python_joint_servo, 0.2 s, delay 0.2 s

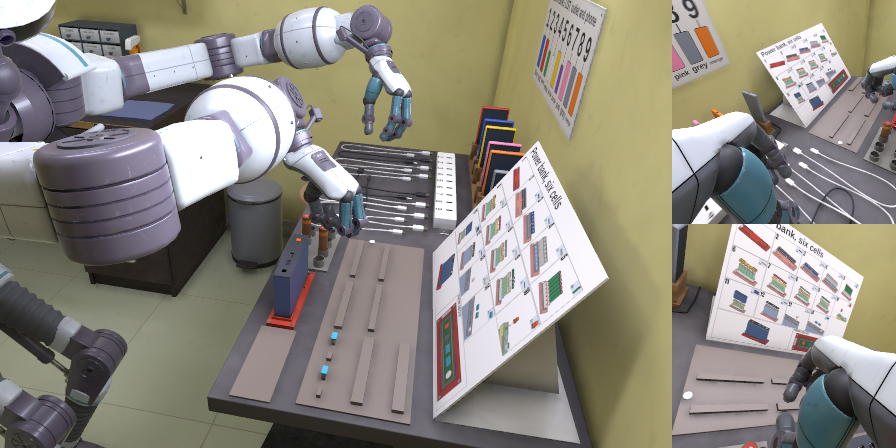R joints 137 16 -96 106 64 -103 119, 724 94 87, 5 1 -100, 85 -52 4, 6, tips 24 39 133, 26 77 135, 9 55 92. L joints 122 71 -70 86 113 -74 -12, 757 445 170, -17 -25 -95, -84 54 1, 30, tips 21 -32 153, 30 -83 155, 6 -83 154. Torso joints 275. Base. Camera 855 -712 578, -14 86 -50, 98 18 4
right.servo_j([2.388, 0.271, -1.676, 1.853, 1.112, -1.796, 2.081])
right.gripper.move(0.006)
right.move_thumb(0.024, 0.039, 0.133)
right.move_index(0.026, 0.077, 0.135)
right.move_middle(0.009, 0.055, 0.092)
left.servo_j([2.128, 1.240, -1.223, 1.506, 1.974, -1.300, -0.209])
left.gripper.move(0.030)
left.move_thumb(0.021, -0.032, 0.153)
left.move_index(0.030, -0.083, 0.155)
left.move_middle(0.006, -0.083, 0.154)
torso.move(0.275)
base.move(0.000, 0.000, 0.000)

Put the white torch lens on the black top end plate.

right.servo_j([2.391, 0.001, -1.765, 1.468, 1.255, -1.842, 2.342])
right.move_thumb(0.024, 0.039, 0.134)
right.move_middle(0.009, 0.055, 0.093)
left.servo_j([2.142, 1.242, -1.235, 1.507, 1.978, -1.298, -0.209])
left.move_thumb(0.022, -0.033, 0.154)
left.move_middle(0.006, -0.084, 0.155)
torso.move(0.273)
